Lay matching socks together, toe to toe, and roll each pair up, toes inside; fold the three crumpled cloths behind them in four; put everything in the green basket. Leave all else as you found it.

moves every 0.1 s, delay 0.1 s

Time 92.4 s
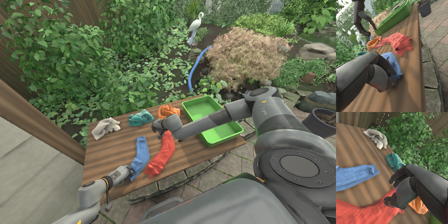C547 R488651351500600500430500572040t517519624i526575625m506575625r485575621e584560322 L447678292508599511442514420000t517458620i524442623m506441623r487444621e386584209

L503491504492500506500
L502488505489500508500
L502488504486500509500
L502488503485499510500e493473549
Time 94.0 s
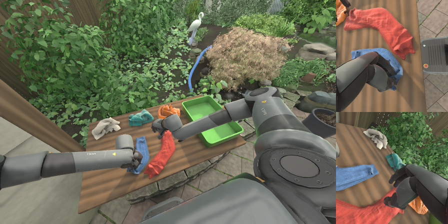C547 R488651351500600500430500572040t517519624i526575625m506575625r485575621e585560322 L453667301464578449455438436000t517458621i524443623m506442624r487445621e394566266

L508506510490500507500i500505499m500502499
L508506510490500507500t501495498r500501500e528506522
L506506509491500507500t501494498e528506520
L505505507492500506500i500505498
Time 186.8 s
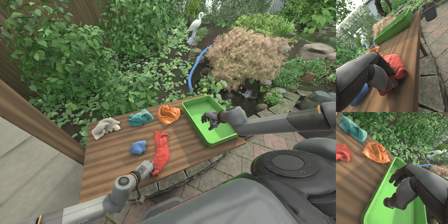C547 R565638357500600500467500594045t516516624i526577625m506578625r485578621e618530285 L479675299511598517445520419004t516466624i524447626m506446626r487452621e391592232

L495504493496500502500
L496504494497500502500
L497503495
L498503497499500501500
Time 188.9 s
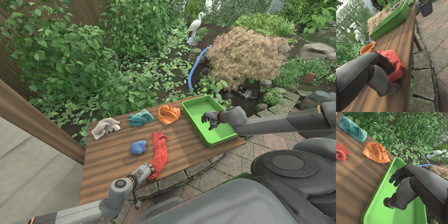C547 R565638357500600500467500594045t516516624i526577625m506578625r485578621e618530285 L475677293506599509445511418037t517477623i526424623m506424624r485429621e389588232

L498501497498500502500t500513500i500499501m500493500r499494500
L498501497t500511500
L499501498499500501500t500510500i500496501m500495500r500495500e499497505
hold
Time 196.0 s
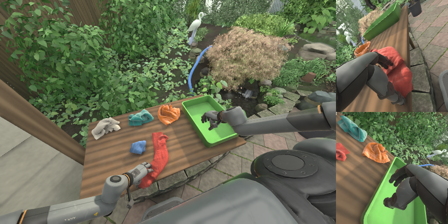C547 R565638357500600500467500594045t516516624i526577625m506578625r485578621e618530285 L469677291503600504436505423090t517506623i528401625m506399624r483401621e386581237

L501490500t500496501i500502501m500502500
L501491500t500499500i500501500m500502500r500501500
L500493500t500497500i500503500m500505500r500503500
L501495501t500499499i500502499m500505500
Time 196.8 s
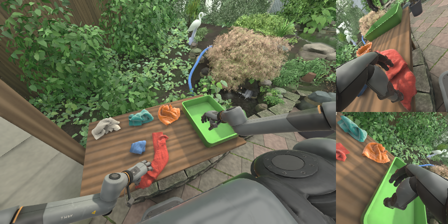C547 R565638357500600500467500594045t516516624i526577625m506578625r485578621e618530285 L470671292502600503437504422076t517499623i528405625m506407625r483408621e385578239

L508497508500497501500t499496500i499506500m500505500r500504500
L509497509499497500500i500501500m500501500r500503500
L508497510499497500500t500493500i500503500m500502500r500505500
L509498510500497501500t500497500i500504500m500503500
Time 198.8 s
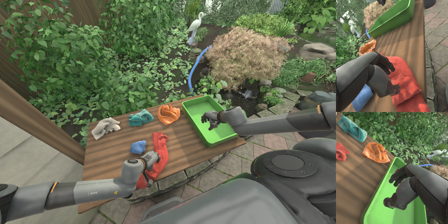C547 R565638357500600500467500594045t516516624i526577625m506578625r485578621e618530285 L483669306500600500448500414042t517482624i526424625m506424625r485423621e394583254

L499509499
L499510499
L500510499
L500510499
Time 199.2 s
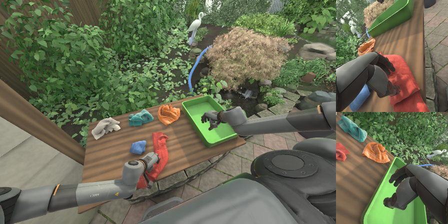C547 R565638357500600500467500594045t516516624i526577625m506578625r485578621e618530285 L482673306500600501448501414042t517483624i526424625m506424625r485423621e395585253

L499510499
L499508499501500499500
L499506499
L499503499t500498500i500503500m500501500r500505500
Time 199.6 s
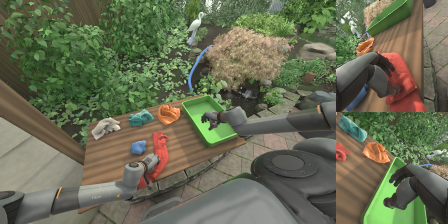C547 R565638357500600500467500594045t516516624i526577625m506578625r485578621e618530285 L482676305501600501449501414042t517483624i526424625m506424625r485423621e396588251

L499502499501500500500t501491499i500506499m500502500r501507500
L499502498t501486498i499509498m500504499
L498502498501500499500t501483497i499509498m500505499r500504500
L498502498501500499500t501486497i499507499m500505499r500504500
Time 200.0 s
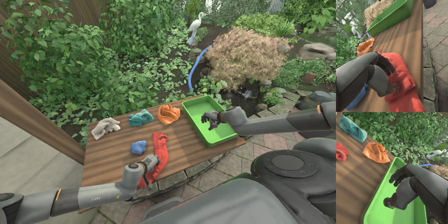C547 R565638357500600500467500594045t516516624i526577625m506578625r485578621e618530285 L482677305501600502448502414029t517474623i526431624m506427624r485430621e395589250

L498501498502500499500t501491498i500506499m500505499r500504500
L498501498t501494499i500505500m500505500r500504500e498500496
L498500498502500499500i500504500m500504500r500504500e498500497
L499500498t500496500i500504500m500504500r500504500e498501495
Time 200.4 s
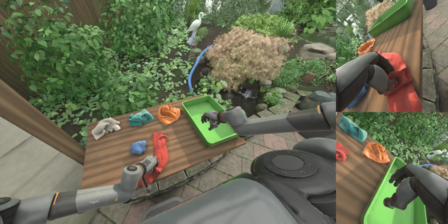C547 R565638357500600500467500594045t516516624i526577625m506578625r485578621e618530285 L481677304502600504449505414012t518463620i525438623m506433623r486434621e395589248

L499500497501500499500t500496499i500504499m500504499r500504500e499502493
L499500497502500499500t500495499i500505499m500504500r500504500e498501493
L498500498m500503500r500504500e499502494
L498501498501500499500t500496499i500504499e499502494
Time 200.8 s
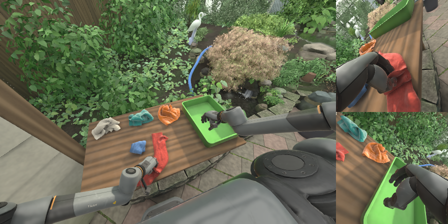C547 R565638357500600500467500594045t516516624i526577625m506578625r485578621e618530285 L481677303504600507449508415005t518460620i525441623m506437623r486439621e394590245

L499501498501500499500t500495499i500505499m500503500r500503499
L499500498
L499500498501500500500i500506499
Lt501494498i499507498m500503499r500502500
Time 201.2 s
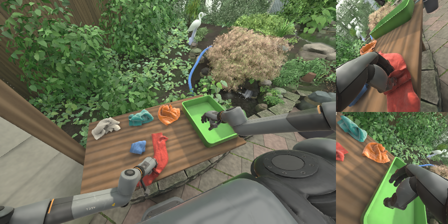C547 R565638357500600500467500594045t516516624i526577625m506578625r485578621e618530285 L480677302505600508449509415004t518460621i525441624m506439624r486442621e394590243

L499500499
Lt501493498m500503499r500502500
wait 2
Li499507498r500501500
hold
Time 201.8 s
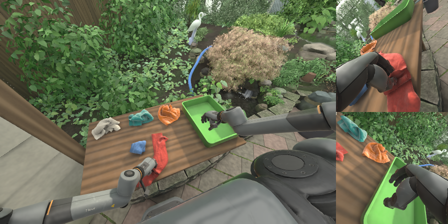C547 R565638357500600500467500594045t516516624i526577625m506578625r485578621e618530285 L480677302505600509449510415003t518460621i525441624m506440623r487444621e393590242

hold
L499498498501500499500m500503500
L498496497502500498500t501492497m500503499
L497494496503500498500i499508497r500501500
L497493495504500498500m500503499
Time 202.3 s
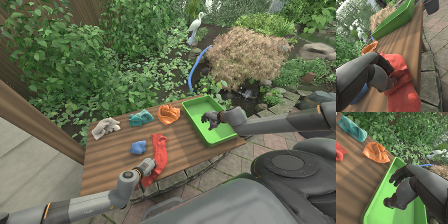C547 R565638357500600500467500594045t516516624i526577625m506578625r485578621e618530285 L480675301506599511449512415003t518460621i525441624m506441624r487445621e393590240

L497492494504500498500
L496492494504500498500
L498493495503500498500
L498495497502500498500
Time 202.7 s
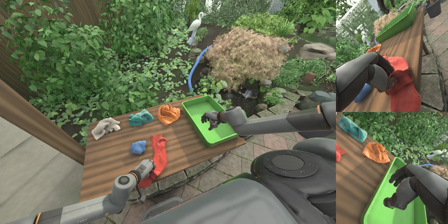C547 R565638357500600500467500594045t516516624i526577625m506578625r485578621e618530285 L478672299509598516449519416002t518460621i525442624m506441624r487445621e391590234

hold
L500500499
hold
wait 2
L500502501499500501500
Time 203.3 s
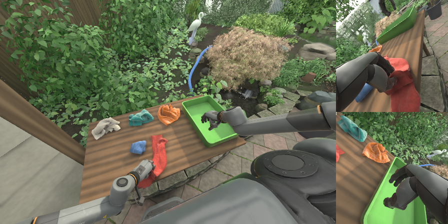C547 R565638357500600500467500594045t516516624i526577625m506578625r485578621e618530285 L478671298511598517450520416002t518460621i525442624m506441624r487445621e390590232

L501504503498500502500
L502506504497500502500
L503508505496500502500
L503508505495500503500
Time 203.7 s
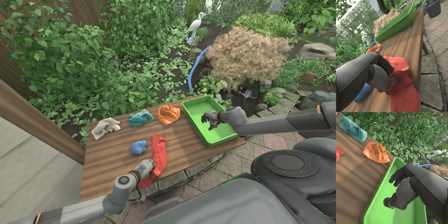C547 R565638357500600500467500594045t516516624i526577625m506578625r485578621e618530285 L479673299509599515449517416002t518460621i525442624m506441624r487445621e391590235

L503507504495500503500
L502506504496500503500
L503505503496500502500
L502502504497500502500
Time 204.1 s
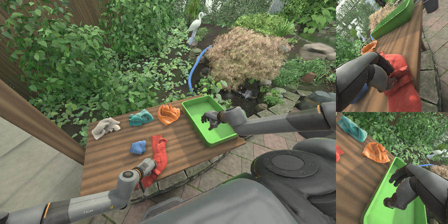C547 R565638357500600500467500594045t516516624i526577625m506578625r485578621e618530285 L480676301504600508449509415002t518460621i525442624m506441624r487445621e393590241

L502501503498500501500i499508498e502496512
L502501503498500501500t500495499i500505499m500502500r500499500e502497510
L502501503t499503501i500499500m500498500r500495500e502498508
L502501503499500501500t499508502i500496500m500496500r499492500e502499507
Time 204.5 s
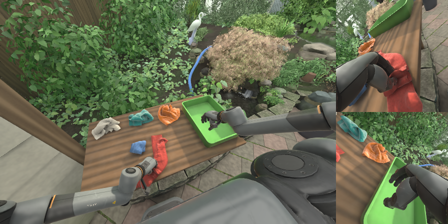C547 R565638357500600500467500594045t516516624i526577625m506578625r485578621e618530285 L480677302502600504449505414003t518461621i524442624m506441624r487445621e394589247

L502501503498500501500t499508502i500495500m500496500e502499506
L502501503498500501500t499511502i501493501m500495501r499493500e503499506
L501501503499500501500i500496501m500497501r500497500
L500502503499500501500t500513501i501495500m500495500r500495500
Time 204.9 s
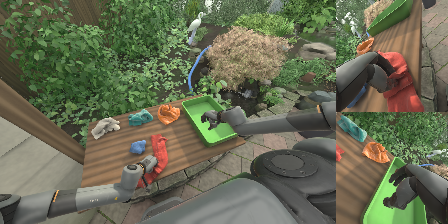C547 R565638357500600500467500594045t516516624i526577625m506578625r485578621e618530285 L481677304501600502448502414013t517467623i525438624m506437624r486437621e395588250

L500502502t500510501i500499500m500498500r500499500
L501502502499500501500t500514500i501494500m500494500r499494500
L501502502t500509500i500497500m500498500r500498500
L500502501499500500500t500512500i501492500m500494500r499494500
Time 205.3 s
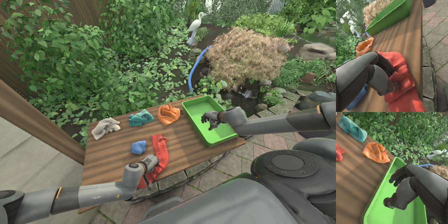C547 R565638357500600500467500594045t516516624i526577625m506578625r485578621e618530285 L482677305500600500448500414026t517476624i525434625m506433624r486433621e396588252

L500502501499500500500t500508500m500496500r500497500
L500502501t500511500i501490500m500492500r499494500
L500502501t500508500i501492500m500493500
Lt500509500i501490500m500490501r499494500
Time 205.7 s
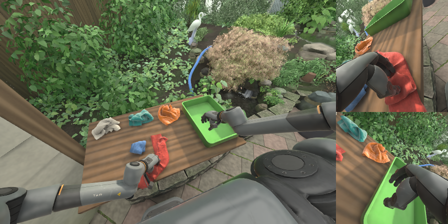C547 R565638357500600500467500594045t516516624i526577625m506578625r485578621e618530285 L482677305499600499448499414040t517484623i526427624m506428624r485428621e396587253

L500501500i501492500m500492501
L500498500m500493501
L499494500t501500500i500497500m500497500r500501500
L499489501t501489500i500505500m500503500r500505500
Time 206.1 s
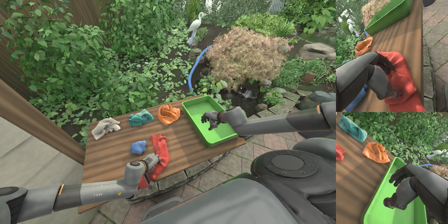C547 R565638357500600500467500594045t516516624i526577625m506578625r485578621e618530285 L483677306499600499448499414056t517491623i527418624m506420625r485422621e396587253

L500485500t501481499i499510500m500507499
L501485500t501480498i499511499m500507499
L500487500t500486498i499509499m500506499r500502500
L500493500t499509501i500496501m500498501r500495500
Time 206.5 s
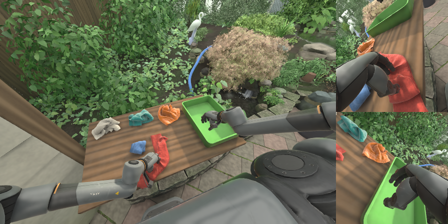C547 R565638357500600500467500594045t516516624i526577625m506578625r485578621e618530285 L482671306499600499448499414035t518476623i526426624m506424624r485426621e394584254

L500498500
L501500500499500500500
Li500498500
hold
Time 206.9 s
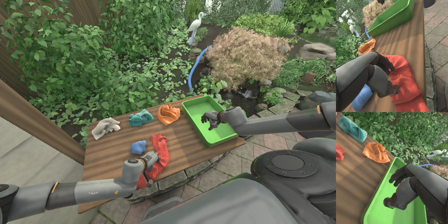C547 R565638357500600500467500594045t516516624i526577625m506578625r485578621e618530285 L482669306499600499448499414044t517483624i526423625m506423625r485422621e394583254

Lt500498500i500502500m500501500r500503500
Lt500493499i500504499m500502499
L501500502t500497500i500503500m500503500r500502500
L502501503500500501500t500498500m500502500r500503500
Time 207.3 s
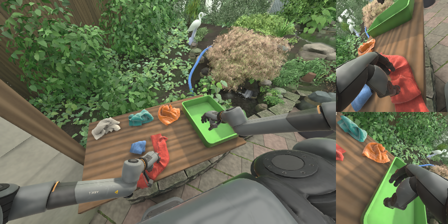C547 R565638357500600500467500594045t516516624i526577625m506578625r485578621e618530285 L483669306499600498448498414040t517481623i526425625m506424625r485424621e394583254

L502501504t501494500i500504500m500503500r500505500
L502502504499500500500t500496500m500504500
L502502504499500500500t500498500i500503500m500502500r501506500e503498508
L502501504t500494499i500505499m500503499
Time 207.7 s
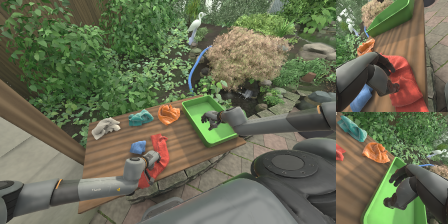C547 R565638357500600500467500594045t516516624i526577625m506578625r485578621e618530285 L483670307499600497448497414032t517477623i526429625m506427625r485429621e395583256

L502501503499500501500t500497500i500504500m500504500r500504500
L502502503t500497500i500505500m500505500r500503500
L502503503t500498500m500504500r500505500
L501503502t500497500i500504500m500505500
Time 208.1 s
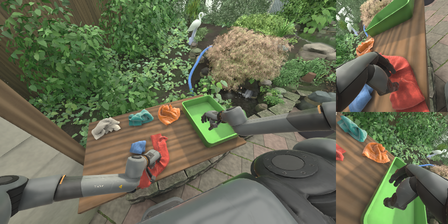C547 R565638357500600500467500594045t516516624i526577625m506578625r485578621e618530285 L484671309497600497448496414025t517474623i525433625m506432625r486434621e397583259

L501503501499500500500i500504500m500505500
L500503500t500497500
L500504500t500499500i500501500m500501500
L500507500t500494499i500504499m500501499
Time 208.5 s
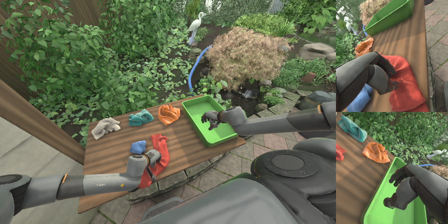C547 R565638357500600500467500594045t516516624i526577625m506578625r485578621e618530285 L485672309497600496448495415017t517470623i525437625m506437625r486437621e398583260

L500508500t500501500i500501500m500501500
L500508500t500495499i500503499m500502499
L500507500t500501501i500498501m500500501
L500506500t500497500i500501500m500500499r500505500
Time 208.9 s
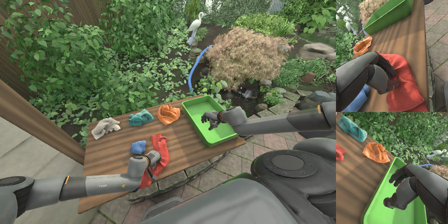C547 R565638357500600500467500594045t516516624i526577625m506578625r485578621e618530285 L485675309497600496448495414012t517468623i525440624m506438624r486437621e399585259

L500505500t500494498i500504499m500501499r501506500
Lt501492498i500506499m500503500r501506500
Lt500496499i500503499m500501500
Lt500500501i500500501
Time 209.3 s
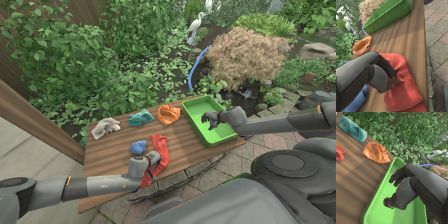C547 R565638357500600500467500594045t516516624i526577625m506578625r485578621e618530285 L485677310497600496448495415005t517462622i524443624m506440624r487443621e399586259

Lt500502501i500499500r500502500
Lt500503501i500499501m500500501
Lt500503501i500498500m500499501r500499500
L499501499t500504501i500497501r500496500
L498501498t499509501i501491501m500494501r499489500
L498501498t499504501i500495501m500499501r500495500
L499501498t499510500i501491500m500494500r499492500
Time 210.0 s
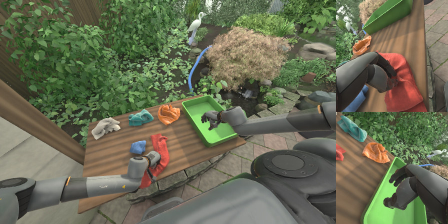C547 R565638357500600500467500594045t516516624i526577625m506578625r485578621e618530285 L484677309497600496448495415010t517466623i525441624m506438624r486441621e399586258

L499501497t500505500i501494500m500497500r500499500
L498502497t500511500i501489500m500491500r499494500
L498501497t500508501i501493501m500494501r500498500
L498501497501500500500t500513500i501488500m500489500r499493500
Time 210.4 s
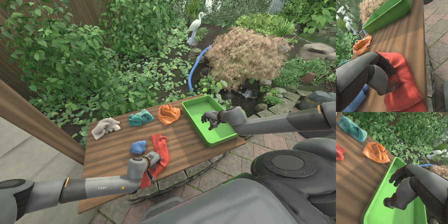C547 R565638357500600500467500594045t516516624i526577625m506578625r485578621e618530285 L484677308497600496448495414022t517472623i525434624m506433624r486434621e398586258

L499501497t500509500i501491500m500493500r500497500
L499501497t500513500i501487500m500488500r499492500
L498501497t500509500r500495500
L498501497t501511500i501488500m500488500r499492500
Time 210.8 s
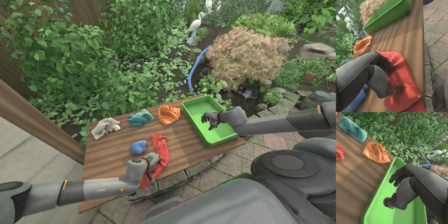C547 R565638357500600500467500594045t516516624i526577625m506578625r485578621e618530285 L483677307497600497448496414043t517484623i526424624m506425624r485428621e398587256

L498502497
L498502497501500499500t500508500i501491500m500491500r499494500
L498501497t500507499i501492500m500492500r499494500
L498501497t500505499
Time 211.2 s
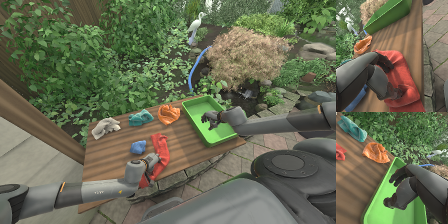C547 R565638357500600500467500594045t516516624i526577625m506578625r485578621e618530285 L482677306498600498448497414063t517494623i527414624m506414624r484420621e397587254

L498501497t500497500i500501500m500498500r500501500
L499501497t500487501i499509501m500504501
L499501497500500500500t500482500i499512500m500507500
L498501497t500487500i499509500m500505500r500499500
